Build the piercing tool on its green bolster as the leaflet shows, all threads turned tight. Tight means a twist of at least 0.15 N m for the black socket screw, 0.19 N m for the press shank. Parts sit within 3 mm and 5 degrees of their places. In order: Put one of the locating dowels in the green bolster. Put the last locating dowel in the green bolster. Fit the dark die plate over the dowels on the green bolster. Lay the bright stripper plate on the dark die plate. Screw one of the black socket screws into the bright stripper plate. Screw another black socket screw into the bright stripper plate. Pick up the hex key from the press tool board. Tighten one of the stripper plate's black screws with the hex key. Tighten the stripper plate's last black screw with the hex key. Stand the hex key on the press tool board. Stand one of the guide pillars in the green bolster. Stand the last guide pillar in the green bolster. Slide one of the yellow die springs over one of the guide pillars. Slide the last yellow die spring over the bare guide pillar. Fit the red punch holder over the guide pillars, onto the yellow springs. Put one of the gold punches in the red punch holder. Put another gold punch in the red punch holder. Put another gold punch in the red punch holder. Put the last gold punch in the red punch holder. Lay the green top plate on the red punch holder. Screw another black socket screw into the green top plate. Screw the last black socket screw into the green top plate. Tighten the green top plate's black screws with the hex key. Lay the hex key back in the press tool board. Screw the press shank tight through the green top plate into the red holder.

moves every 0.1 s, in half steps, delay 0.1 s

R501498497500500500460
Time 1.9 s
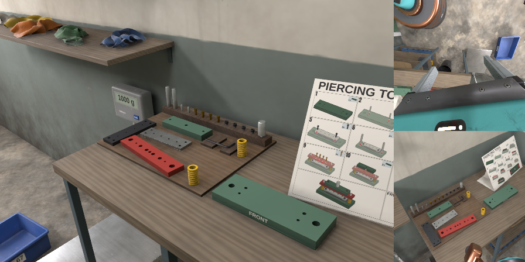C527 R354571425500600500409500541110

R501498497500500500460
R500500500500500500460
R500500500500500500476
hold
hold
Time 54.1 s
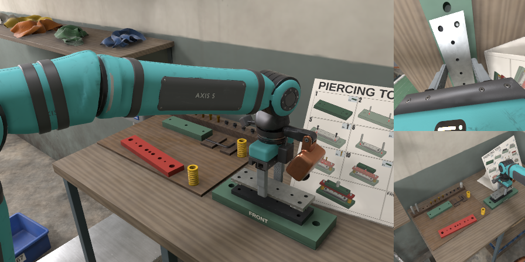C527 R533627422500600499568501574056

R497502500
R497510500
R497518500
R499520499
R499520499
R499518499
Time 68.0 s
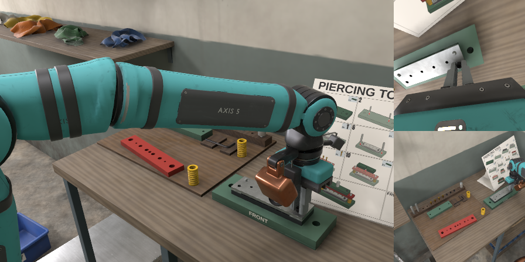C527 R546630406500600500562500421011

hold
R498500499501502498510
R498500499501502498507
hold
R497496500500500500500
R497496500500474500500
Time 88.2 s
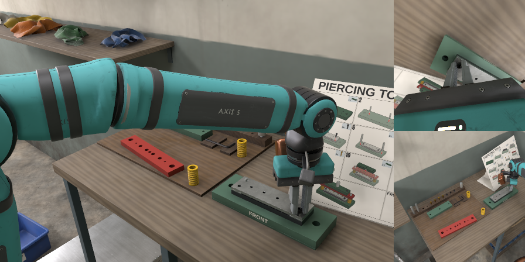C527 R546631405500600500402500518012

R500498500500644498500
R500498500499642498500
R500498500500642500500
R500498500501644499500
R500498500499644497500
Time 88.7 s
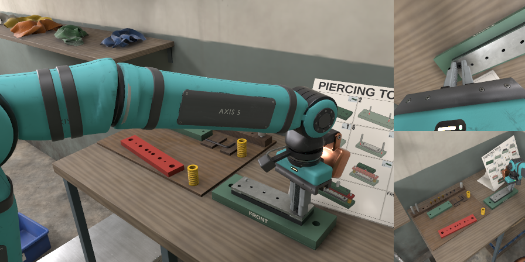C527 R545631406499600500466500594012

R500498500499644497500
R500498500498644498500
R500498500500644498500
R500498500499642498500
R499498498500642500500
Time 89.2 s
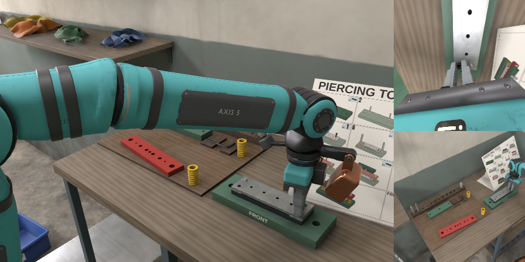C527 R545631406500600500564500577012

R499498498500642500500
R500498497500644500500
R499498497500644500500
R499498498500644500500
R498498498500644500500
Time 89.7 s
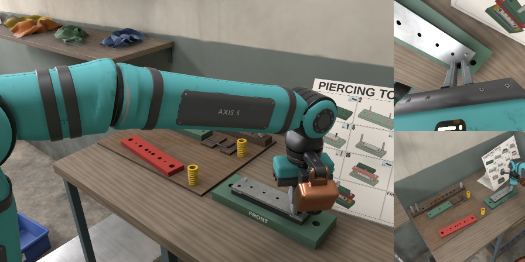C527 R546631406500600501599500483012

R498498498500644500500
R499498498500618500500
R499498498500574500500
hold
hold
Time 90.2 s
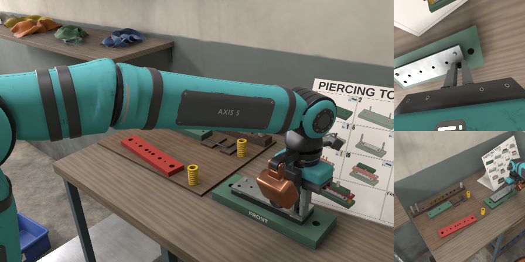C527 R546631406500600500562500421012

hold
hold
R498498499500500500510
R498498499500500500506
hold
hold
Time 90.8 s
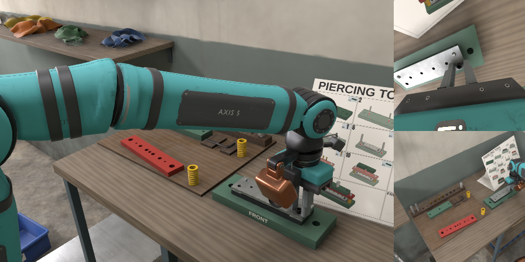C527 R546631406500600500561500421018

R496496499500492500500
R496496499500456500500
R498496499500416500500
R499498499500386500500
R499498498500374500500
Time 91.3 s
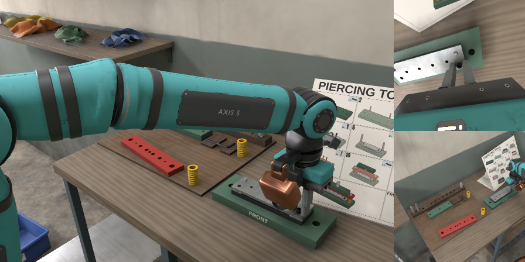C527 R546631406500600500581500441018

R497498499500370500500
R497496499500370500500
R498496500500370498500
R498498500500370498500
R498498500500368498500
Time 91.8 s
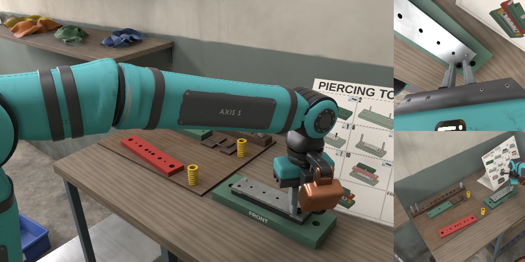C527 R546631406499600500595501531018

R496498498500368500500
R497496498500368500500
R497496500500376500500
R497496499502412499500
R497498499502452499500
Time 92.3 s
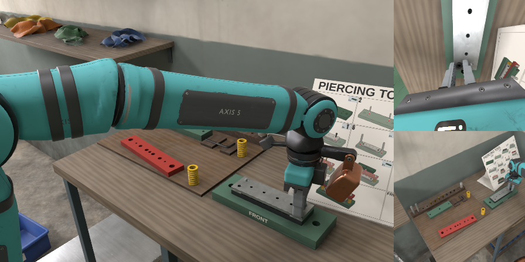C527 R546631406499600500532501595018

hold
R498498498500496500482
hold
hold
hold
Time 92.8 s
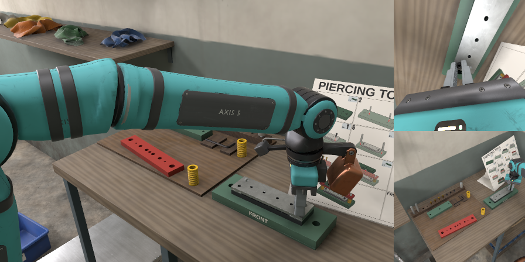C527 R546631406500600500519500598011

R498496498500508500500
R498496498500542500500
R498496498500584500500
R498496499500614500500
R497496499500626500500
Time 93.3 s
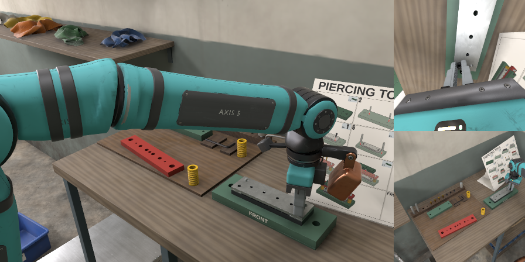C527 R546631406500600500554500584011

R497496499500630500500
R499496499500630500500
R498496499500630500500
R498496499500630500500
R498496500500632500500
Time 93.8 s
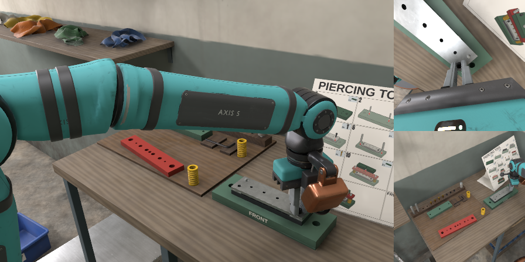C527 R546631406500600500600500506011

R498496500500632500500
R498496500500632500500
R498496501500624500500
R500496500500588500500
R499496498501548502500
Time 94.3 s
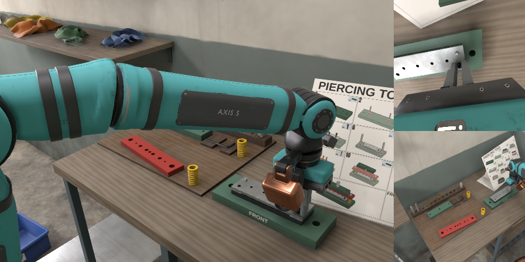C527 R546631406500600500567500426012

hold
R497496497500506500500
hold
hold
hold
R498496499500502500510
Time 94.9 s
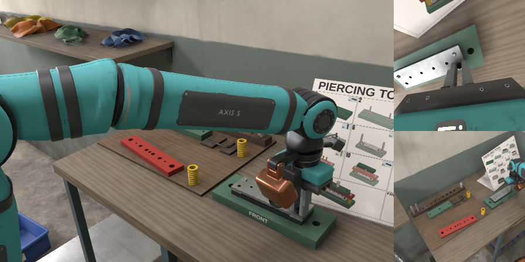C527 R546631406500600500561500421012

R498496499500500500506
hold
hold
hold
hold
R496482499
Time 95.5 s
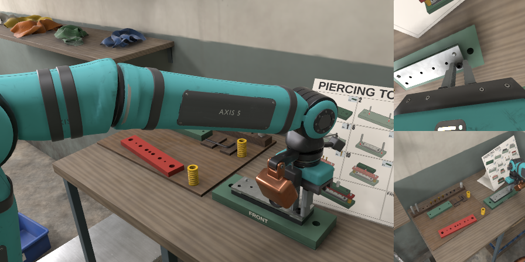C527 R546631406500600500561500421018

R496466502500498500500
R489452514500482500500
R482450529500462500500
R474460548500440500500
R467472559500424500500
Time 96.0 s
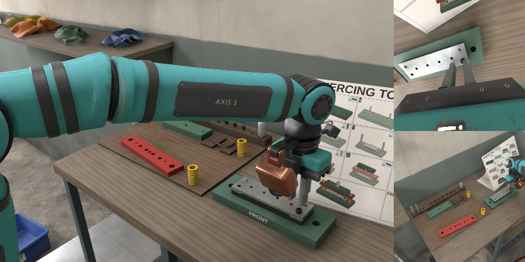C527 R544624410500600500574500433018

R462484566500416500500
R461492569502414499500
R462496570502414499500
R464498569502412499500
R466498570500412500500
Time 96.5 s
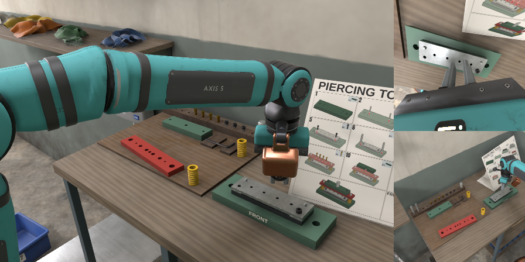C527 R536622424500600500599500489018

R467498570500412500500
R470498571500414500500
R473498571502414500500
R476498570502414501500
R478498571502412501500
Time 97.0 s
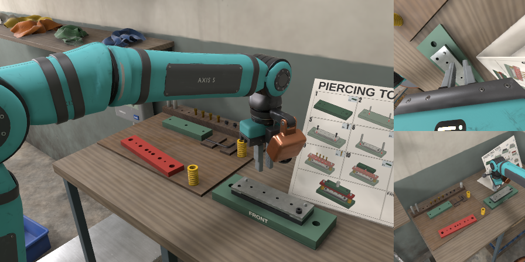C527 R531622439499600500586501550018

R481498572500412500500
R484498573501412498500
R487498572501414499500
R490498573502414499500
R492498574500414500500
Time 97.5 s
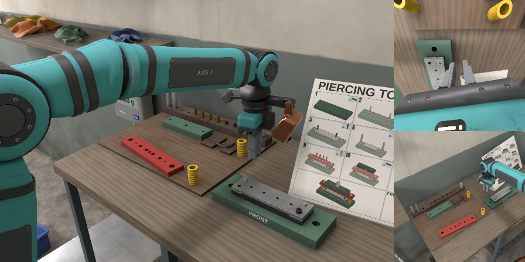C527 R528622454500600500539500592018

R495500576500412500500
R496498574500412500500
R499498573502412500500
R499498574502414500500
R500498574502414500503
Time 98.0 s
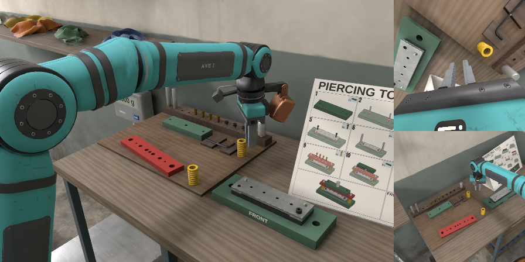C527 R528622470500600499476501597018

R500498576500414500500
R497498574500412500500
R499498574500412500500
R499498573502412501500
R498498575501414501500
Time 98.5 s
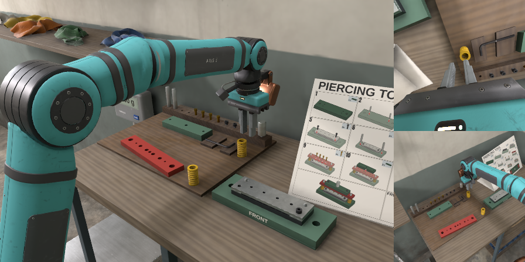C527 R528623486500600499423501564021

R497500575501414502500
R498498575500414500500
R500500575502412499500
R499500576502412499500
R499502573502416500500
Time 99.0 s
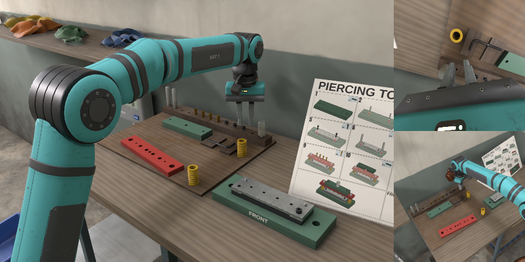C527 R529623502500600500400500505021

R498504566500424500500
R498508556500434500500
R499512540500450500500
R499516527500466500500
R499510515
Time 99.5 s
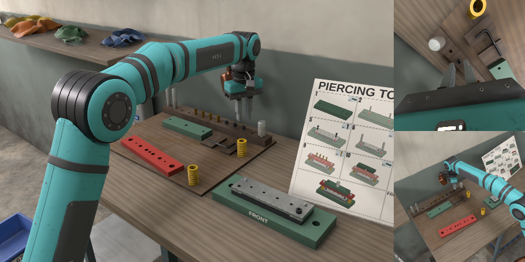C527 R529625513500600500408500461021

R498506506500492500500
hold
hold
hold
R498514499
R498530499
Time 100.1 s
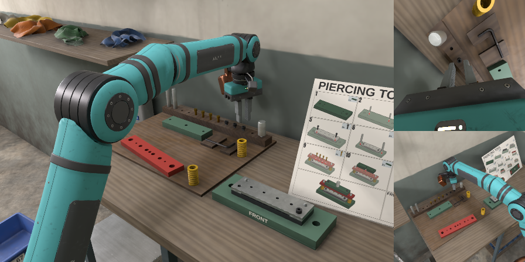C527 R529626514500600500409500458021

R498538499
R498532499
R498518499
R496508498
hold
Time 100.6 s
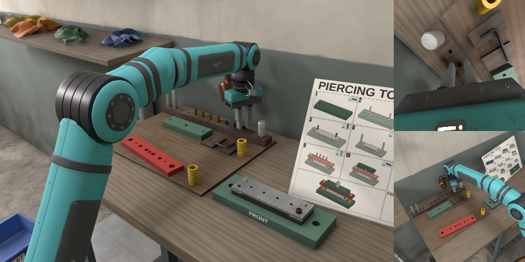C527 R529633514500600499409500458021

R498498499500500500479
hold
hold
hold
hold
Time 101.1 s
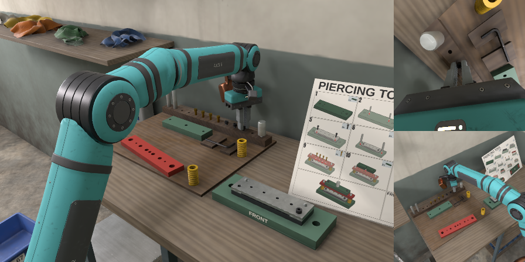C527 R529633514500600499409500458011

hold
R498486499
R498472499
R496454498
R497440497
R496420498
R498404495500498500500
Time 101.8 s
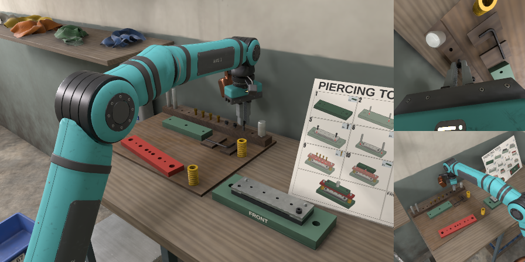C527 R529626514500600500409500458011

R494400471500484500500
R490410440500468500500
R483442407500450500500
R480474384500438500500
R479500373500430500500
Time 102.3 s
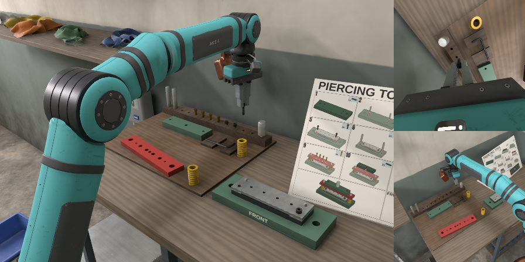C527 R527609504500600500419500441011

R479510370500426500500
R479514368500426500500
R479514368500426500500
R477512367500428500500
R476512367497428499500
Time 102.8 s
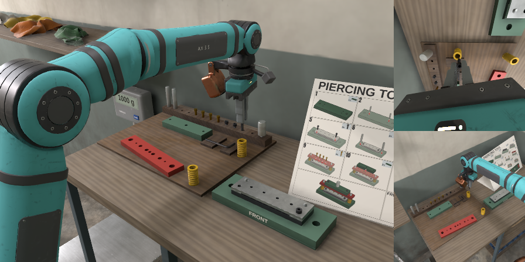C527 R523612477500600501461501408011

R477512368497428499500
R477514370498426499500
R477516370500428500500
R478518375500430500500
R480520386498438500500
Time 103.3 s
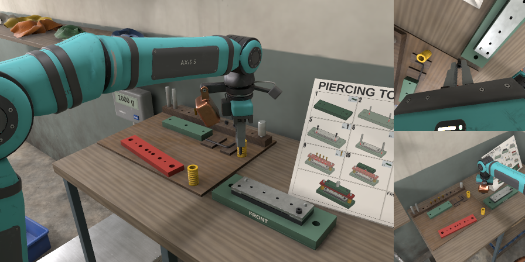C527 R519616450500600501512501401011

R484520406498446500500
R487520432498462499500
R492518457498476499500
R494512478
hold
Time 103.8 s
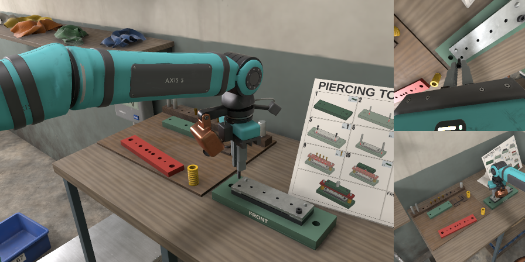C527 R516620433500600500543500410011

R497500496500498500500
hold
hold
hold
R498508499
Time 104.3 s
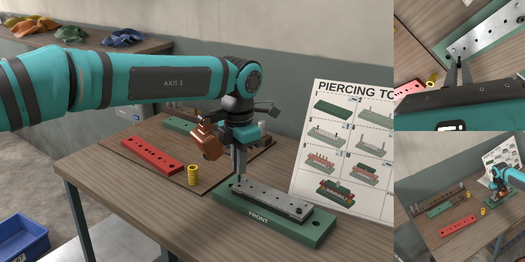C527 R516621433500600500544500410011

R498518499
R498530499
R498536499
R498538499
R498534499
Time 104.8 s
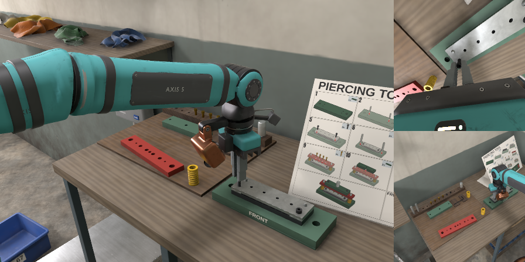C527 R516627433500600500544500410011

R499522497
hold
R498502499
hold
hold
R498500499500546500500
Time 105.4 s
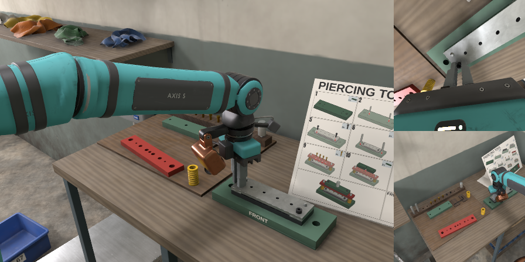C527 R516630433500600500544500410011

R498500499500592500500
R498500499500628500500
R498500500500640500500
R498500498500644500500
R498500498500644500500
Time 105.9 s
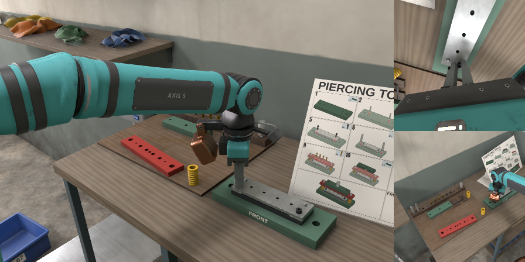C527 R516630433500600500465500406011

R497500499502644499500
R499500498502644499500
R499500499500644500500
R498500499500644500500
R498500499500644500500
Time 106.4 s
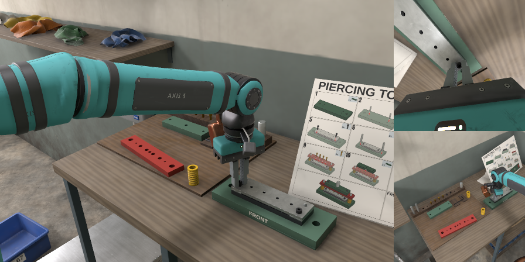C527 R516630433500600500401500483011

R498500500500644498500
R498500498500644498500
R500500498500644500500
R499500498500644500500
R499500498500644500500
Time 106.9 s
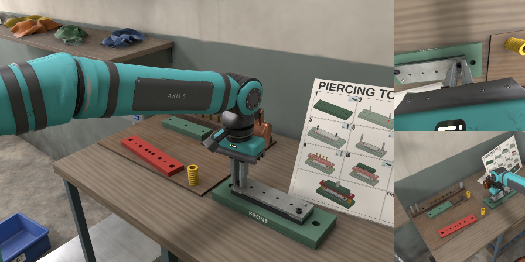C527 R516630433499600500435500576011

R498500499498644499500
R498500499498644499500
R498500499498644499500
R498500498500644500500
R498500498500644500500
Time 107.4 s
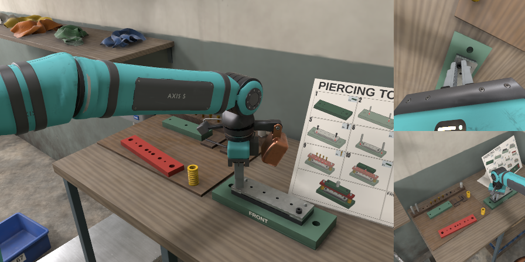C527 R516630433500600500533500594011

R499500498500644500500
R499500498498644501500
R499500499499644501500
R498500499500644500500
R498500499500644500500
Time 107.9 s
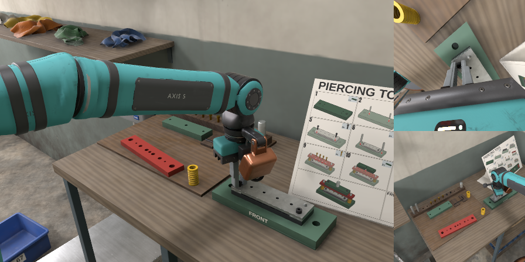C527 R516630433500600500598500520011

R498500500500644500500
R498500498500636502500
R498500498500598500500
R499500498500554500500
hold
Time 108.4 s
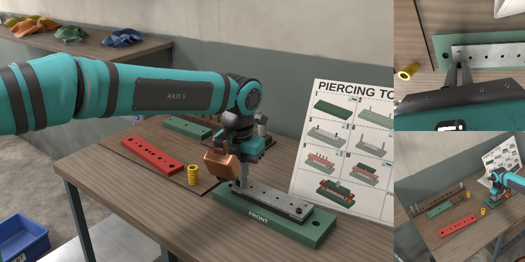C527 R516630433500600500581500441011

hold
hold
hold
R499500498500500500510
R499500498500500500507
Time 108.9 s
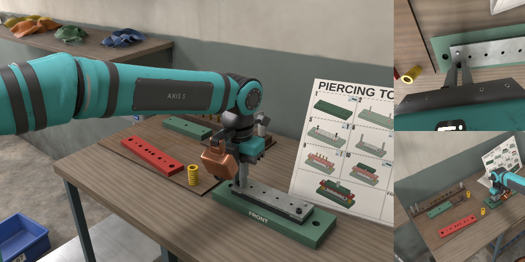C527 R516631433500600500579500439021

hold
hold
R497496500500476500500
R497496500500432500500
R497496500500390500500
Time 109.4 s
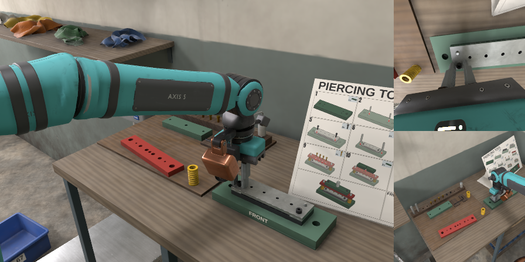C527 R516631433500600500587500450018

R497496499500366500500
R497498499500360500500
R498498498500358500500
R498498500500356500500
R498496499501356498500
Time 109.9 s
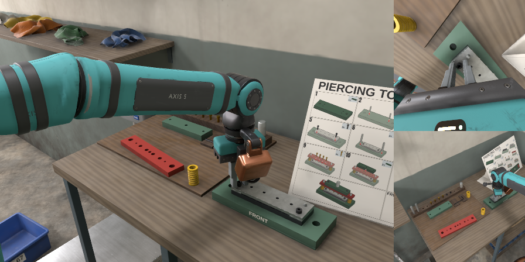C527 R516631433499600500589501546018

R498496499501356498500
R498496499501358498500
R497498500500356500500
R497498499500356500500
R498498499500356500500
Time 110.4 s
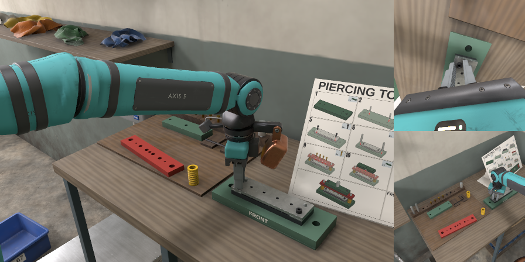C527 R516631433500600499505501600018

R498496498500358500500
R498496498500358500500
R498496499502358501500
R498496499502356501500
R499496499500356500500
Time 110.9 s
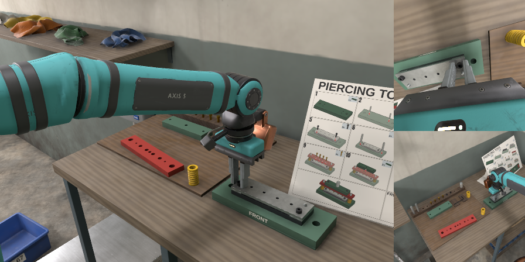C527 R516631433500600500416500555018

R497498499500356500500
R497498499500356500500
R498498498500358500500
R498496498500358500500
R498496499500358500500
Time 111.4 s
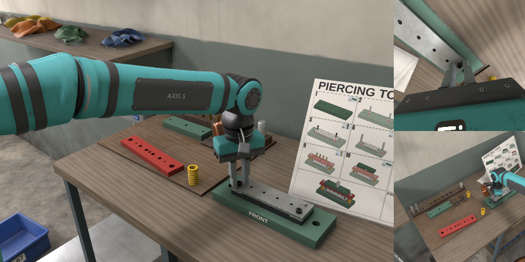C527 R516630433500600500411500455018

R498496499500356500500
R498498499500356500500
R497498500500356500500
R497498499500356500500
R498498501500356500500
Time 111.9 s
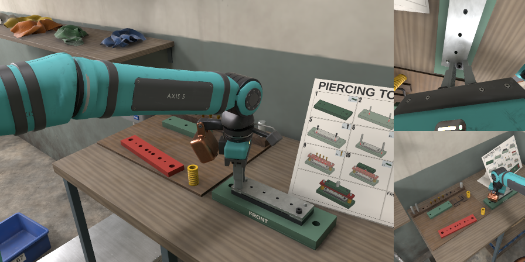C527 R516630433500600500494501400018

R498496498500382500500
R498496500498426500500
hold
R498498499
R498498499500498500482
